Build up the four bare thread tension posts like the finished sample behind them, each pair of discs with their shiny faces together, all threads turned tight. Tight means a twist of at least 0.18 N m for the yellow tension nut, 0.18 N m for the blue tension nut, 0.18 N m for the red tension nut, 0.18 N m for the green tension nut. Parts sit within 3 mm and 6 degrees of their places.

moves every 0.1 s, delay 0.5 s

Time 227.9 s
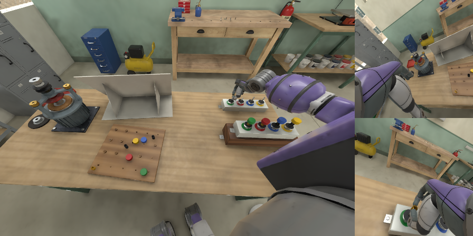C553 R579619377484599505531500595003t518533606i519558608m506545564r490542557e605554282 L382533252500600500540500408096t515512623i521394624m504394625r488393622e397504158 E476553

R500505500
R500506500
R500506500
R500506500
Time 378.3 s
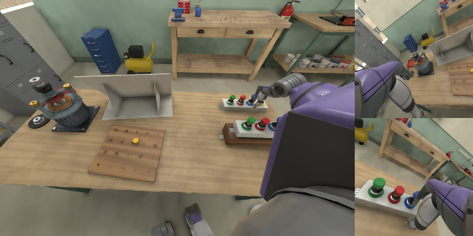C553 R604616364500600500532500595021t515519624i516566624m506543574r490540566e611557267 L382533252500600500540500408096t515512623i521394624m504394625r488393622e397504158 E476553

R518500504500496500500i497512501
R516499505500489499500i497516501
R516499507500484498500i496519501
R513499507500483499500i495514500
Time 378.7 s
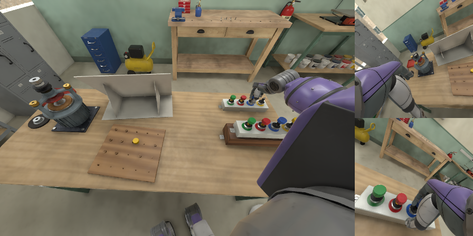C553 R603617370500600500531501595021t515519624i516568625m506543574r490540566e609555274 L382533252500600500540500408096t515512623i521394624m504394625r488393622e397504158 E476553

R504498506501480500500i497501500
R500498503501475500500i500494500
R500500501500472500500i501492500
R501501500500471500500
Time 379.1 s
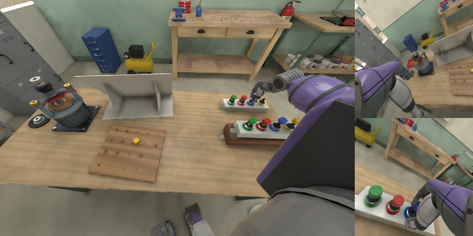C553 R606616372499600500522501598022t515519624i518570625m506543574r490540566e610554275 L382533252500600500540500408096t515512623i521394624m504394625r488393622e398504158 E476553

R501500500500471500500i501497500
R500500500500471499500
R499500500500478499500
R499500500500490500500
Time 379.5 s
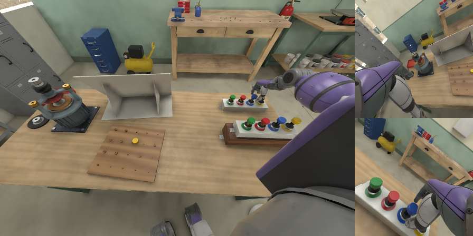C553 R609616374500600500491500600027t515519624i513580625m506543574r490540566e608553278 L382533252500600500540500408096t515512623i521394624m504394625r488393622e397504158 E476553

R500500500500497500500
hold
hold
hold
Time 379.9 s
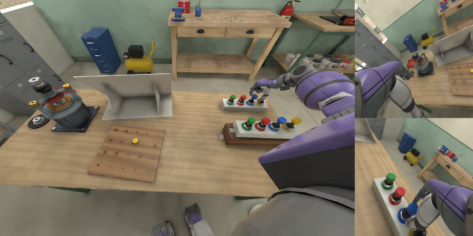C553 R609616374499600500451500587025t515519624i515575625m506543574r490540566e602556286 L382533252500600500540500408096t515512623i521394624m504394625r488393622e397504158 E476553

R501500500500501499500t500504500i500495500
R501500500500502500500
R500500500500502500500t500504500i500495500
R499500500500503500500t500504500i500495500
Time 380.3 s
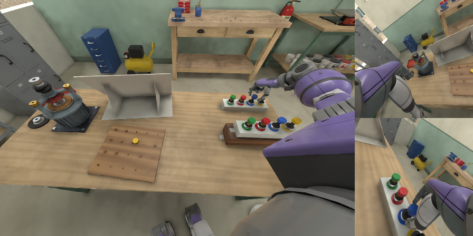C553 R609616374499600500443500582025t515519624i515575625m506543574r490540566e599556289 L382533252500600500540500408096t515512623i521394624m504394625r488393622e397504158 E476553

R500500500500504500500t500504500i500495500
R500500500500505500500t500504500i500499500
R500500500500507500500t500504500
R500500500500510500500t500504500
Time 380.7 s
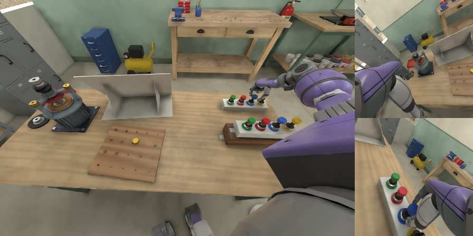C553 R609616374499600500444500583020t515522624i515571626m506543574r490540566e600556289 L382533252500600500540500408096t515512623i521394624m504394625r488393622e397504158 E476553

R501500500500512500500t501510498i501487497m500500499
R500500500500513500500t503526490i504470489m500500497r500500497
R500500500500514500500t506540480i508457478
R501500500500514500500t507543477i509456475m500500497r500500497
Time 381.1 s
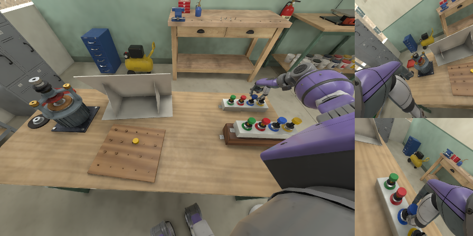C553 R609616374500600500450500586015t515526624i515569626m506543574r490540566e601556287 L382533252500600500540500408096t515512623i521394624m504394625r488393622e397504158 E476553

R501499500500514500500t509543477m500500497r500500497
R501499500500514500500i509456475m500500497
R501499500501512500500m500500497r500500497
R501499501501508500500m500500497r500501497
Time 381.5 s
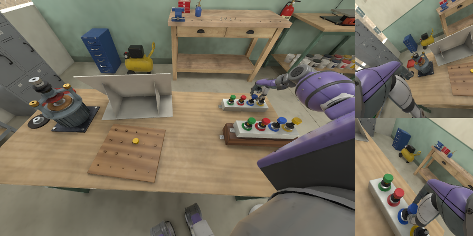C553 R609616374500600499466500594011t513529624i515567625m506543572r490540564e604556282 L382533252500600500540500408096t515512623i521394624m504394625r488393622e397504158 E476553

R501499501500506500500
R501499501500506500500t513542477m500500497r500501498
R501499501500505499500
R502499500500505499500m500501498r500501498
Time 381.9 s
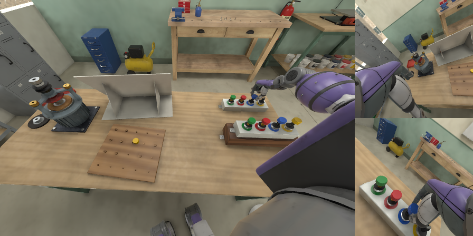C553 R609616374499600500485500599010t510530623i516567625m506543569r490540561e607553279 L382533252500600500540500408096t515512623i521394624m504394625r488393622e397504158 E476553

R501499500500505500500
R501499501500505500500
R502499501500505500500t514542477m500501499r500501499
R501499501500505500500
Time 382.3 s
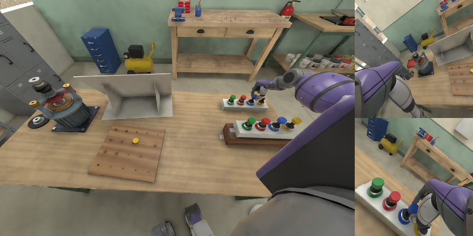C553 R609616374499600500494500600010t510530623i516567625m506544565r490542558e608552278 L382533252500600500540500408096t515512623i521394624m504394625r488393622e397504158 E476553

R501499501500504500500
R501499500500504500500
R501499500500505499500
R501499500499505499500
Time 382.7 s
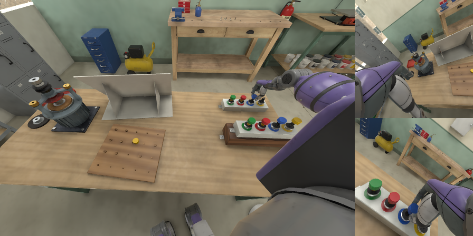C553 R609616374499600500501500600010t511530623i516567625m506545564r490542556e609552277 L382533252500600500540500408096t515512623i521394624m504394625r488393622e397504158 E476553

R501499500500504500500e501496502
R501499501500504500500
R501499500500505500500
R501499500500505500500t513542477i509456476
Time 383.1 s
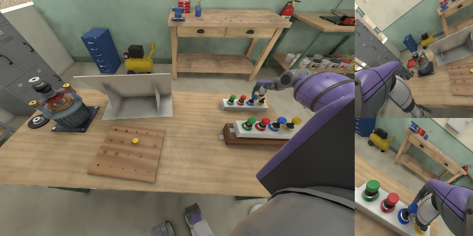C553 R609616374499600500506500600011t513530624i516567625m506545563r490543555e609551277 L382533252500600500540500408096t515512623i521394624m504394625r488393622e397504158 E476553

R501499500500505500500
R500499500500504500500
R500500500500500500500
hold
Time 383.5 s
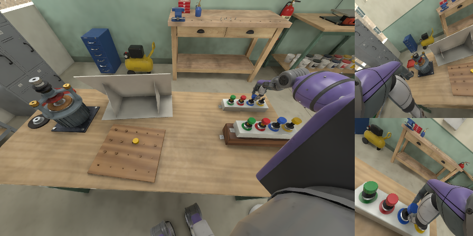C553 R609616374500600500512500599011t513530624i516567625m506545563r490543555e609550278 L382533252500600500540500408096t515512623i521394624m504394625r488393622e397504158 E476553

hold
hold
hold
Rt508537482i508461482
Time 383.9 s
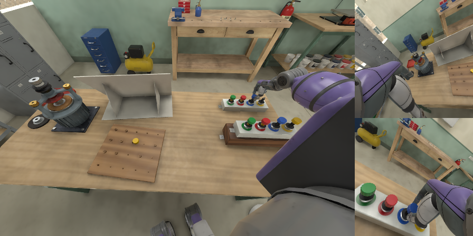C553 R609616374500600500517500599011t516530624i515567625m506545563r490543555e609551277 L382533252500600500540500408096t515512623i521394624m504394625r488393622e397504158 E476553

Rt504517495i503482495
Rt500499500i500501500
hold
Rt501499500i500502500
R500500500500500500500t501499500i500502500
Rt501496500i500504500m500500501r500500501
Rt501489500i500508500m500499505r500498505
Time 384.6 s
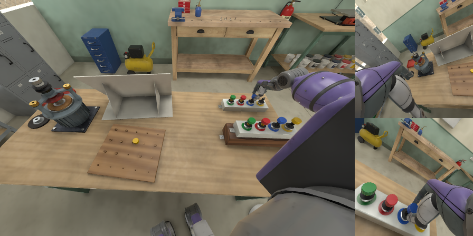C553 R609616374500600500515500599012t515529624i515568625m506545563r490543555e609551277 L382533252500600500540500408096t515512623i521394624m504394625r488393622e397504158 E476553

Rt500491500i500506500m500498507r500499505
Rt499495500i500502500m500498508r500499505
Ri500498500m500500506r500499505
R500495500t499501500r500499505
R500488500r500499504
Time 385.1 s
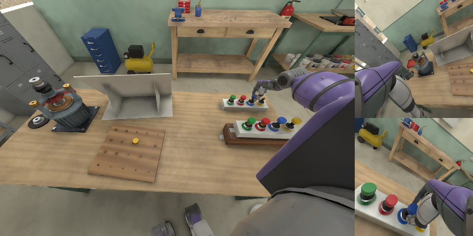C553 R609616374500600500516500599017t516526624i515571625m506545563r490543555e609551277 L382533252500600500540500408096t515512623i521394624m504394625r488393622e397504158 E476553

R497480499m500500501
R492476499
R481481498
R469490497
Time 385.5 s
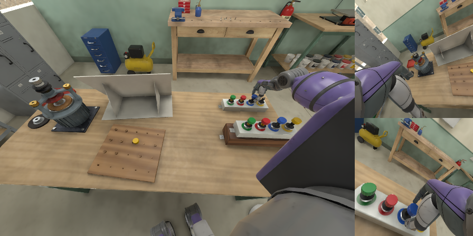C553 R609616374500600500516500599027t515518624i515576625m506543572r490541562e609551277 L382533252500600500540500408096t515512623i521394624m504394625r488393622e397504158 E476553

R458497495500498500500
R448499494500496500500
R444500491500495500500
R444500490500494500500
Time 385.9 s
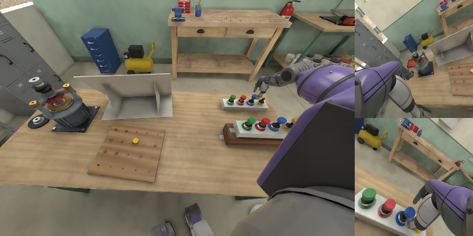C553 R607609374500600500516500599026t515519624i515575626m506544574r490540566e611546277 L382533252500600500540500408096t515512623i521394624m504394625r488393622e397504158 E476553

R445502489500492500500
R446502488500492501500
R446503486499492501500
R447503485499491500500
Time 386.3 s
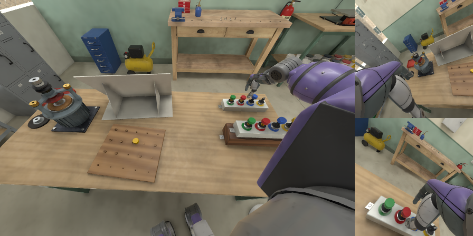C553 R590606372500600500513500599026t515519624i515575626m506544574r490540566e611546277 L382533252500600500540500408096t515512623i521394624m504394625r488393622e397504158 E476553

R447504484500491500500
R447504483500492501500
R448505481500492501500
R450505479500492500500
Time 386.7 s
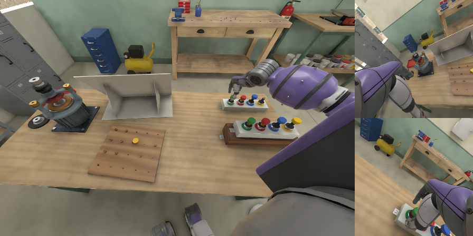C553 R567606368500600501503499600026t515519624i515575626m506544574r490540566e607552280 L382533252500600500540500408096t515512623i521394624m504394625r488393622e397504158 E476553

R451506478500492500500
R450506478500492500500
R450506477499492500500
R450506476499491500500e472519508
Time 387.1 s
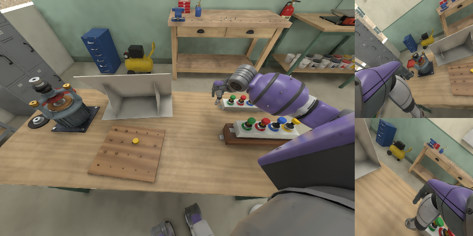C553 R544608361500600500490500600026t515519624i515575626m506544574r490540566e600562283 L382533252500600500540500408096t515512623i521394624m504394625r488393622e397504158 E476553

R451507476500492500500e471518507
R450507476500492501500
R450507476500492501500
R451506476500492500500
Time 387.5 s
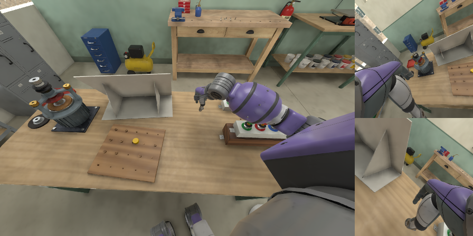C553 R522610352500600500479500598026t515519624i515575626m506544574r490540566e590572287 L382533252500600500540500408096t515512623i521394624m504394625r488393622e397504158 E476553

R451507476500492500500
R450506476500492500500
R451506476500492500500
R451506476500493500500e462507500
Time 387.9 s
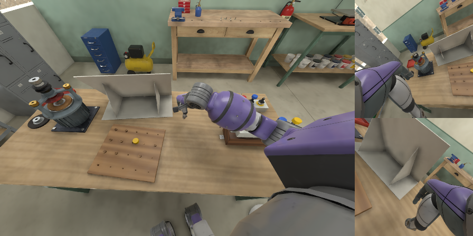C553 R500613342500600500467500594026t515519624i515575626m506544574r490540566e577581290 L382533252500600500540500408096t515512623i521394624m504394625r488393622e397504158 E476553

R451507476500494500500e461505499
R450508476500496501500e458505495
R454510478500498501500e461506492
R462513481
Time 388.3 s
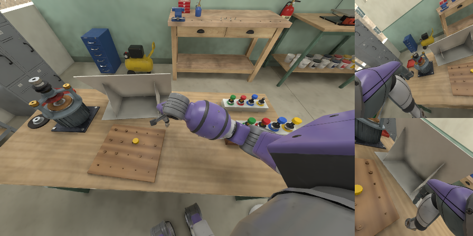C553 R479616332500600500456500590026t515519624i515575626m506544574r490540566e560588290 L382533252500600500540500408096t515512623i521394624m504394625r488393622e397504158 E476553

R473515486
R486514493
R496509498
hold
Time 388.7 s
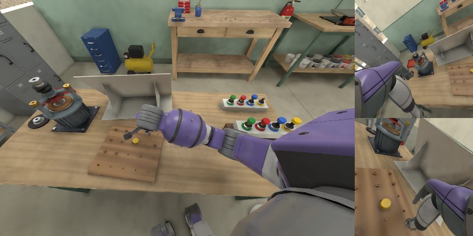C553 R457619322500600500448500585026t515519624i515575626m506544574r490540566e542591290 L382533252500600500540500408096t515512623i521394624m504394625r488393622e397504158 E476553

R500501500
hold
hold
R501502500
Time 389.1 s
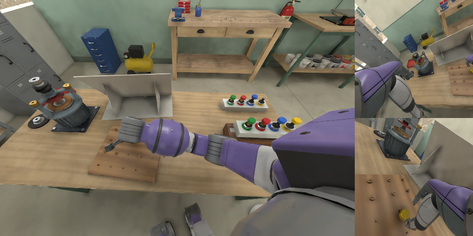C553 R445625316500600500448500585026t515519624i515575626m506544574r490540566e532592286 L382533252500600500540500408096t515512623i521394624m504394625r488393622e397504158 E476553

R501506499
R501511498
R500515498
R500514499
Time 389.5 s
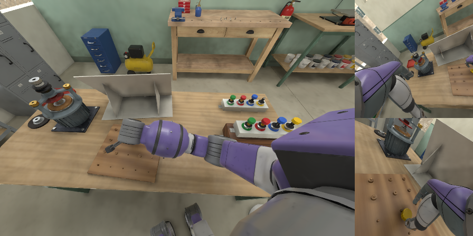C553 R445626316500600500448500585026t515519624i515575626m506544574r490540566e532593286 L382533252500600500540500408096t515512623i521394624m504394625r488393622e397504158 E476553

R500510500
R500506500
hold
hold
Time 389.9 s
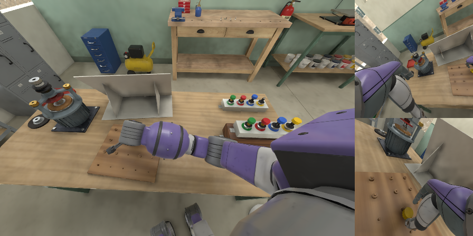C553 R445628316500600500448500585026t515519624i515575626m506544574r490540566e532593285 L382533252500600500540500408096t515512623i521394624m504394625r488393622e397504158 E476553

hold
Rt500504500i500495500
Rt500505500
Ri500494500
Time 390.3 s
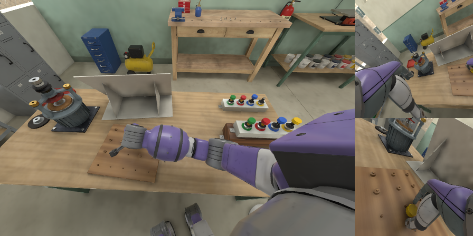C553 R445633315500600500448500585026t515519624i515575626m506544574r490540566e533594284 L382533252500600500540500408096t515512623i521394624m504394625r488393622e397504158 E476553

Rt500504500i500494500
Rt500504500i500494500
Rt500504500i500494500
Rt500501499i500497499
Rt500506499i501493498m500500499r500500499
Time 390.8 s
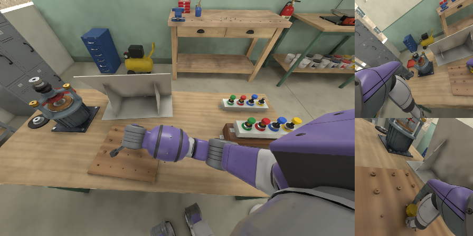C553 R445633315500600500448500585020t515522624i515571626m506544574r490540566e533594284 L382533252500600500540500408096t515512623i521394624m504394625r488393622e397504158 E476553

Rt501512497i502488496m500500497r500500497
Rt501515496i502486496
R500499500m500500497r500500497
R500496500m500500497r500500497
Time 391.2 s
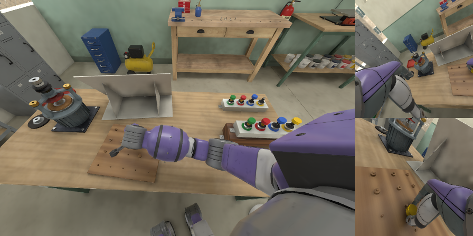C553 R445633315500600500448500585015t515525625i515566626m506544574r490540566e533594284 L382533252500600500540500408096t515512623i521394624m504394625r488393622e397504158 E476553

R500493500t501514497i502486496m500500497
R500491499m500500497r500500497
R500490500
R500489500m500500497r500501497
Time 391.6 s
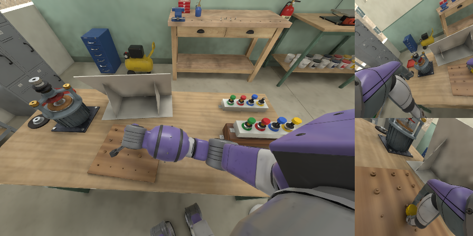C553 R445633315500600500448500585014t515526624i515565625m506544571r490540563e533594284 L382533252500600500540500408096t515512623i521394624m504394625r488393622e397504158 E476553

R500489500
R500490500m500500497r500501498
R499493500e499496505
Re499497504
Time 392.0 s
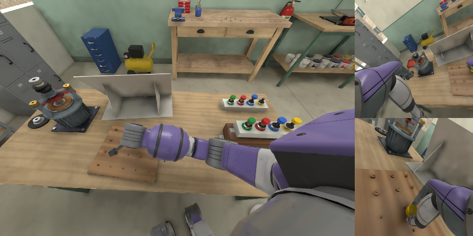C553 R445630315500600500448500585014t515526624i515565625m506544567r490540560e533594284 L382533252500600500540500408096t515512623i521394624m504394625r488393622e397504158 E476553

R500499500m500501499r500501499
hold
hold
R503495502
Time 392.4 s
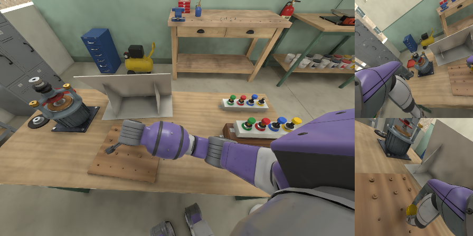C553 R445626315500600500448500585014t515526624i515565625m507544564r490542557e532593285 L382533252500600500540500408096t515512623i521394624m504394625r488393622e397504158 E476553

R508490504
R519488510
R531489515
R541491520500502500500
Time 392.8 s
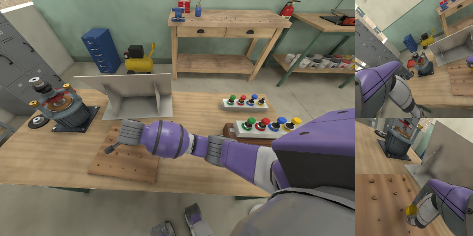C553 R445625315500600500448500585014t515526624i515565625m507545563r490543556e532593286 L382533252500600500540500408096t515512623i521394624m504394625r488393622e397504158 E476553

R547492523499504499500
R548493524499506499500e541492507
R548493524500507500500
R547493523500508500500
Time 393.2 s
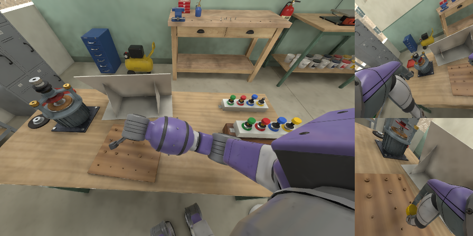C553 R451621318500600500448500585014t515526624i515565625m507545563r490543556e535592287 L382533252500600500540500408096t515512623i521394624m504394625r488393622e397504158 E476553

R547493524500508500500
R548493524500509499500
R547493524500509499500
R548493524500509500500e535483499
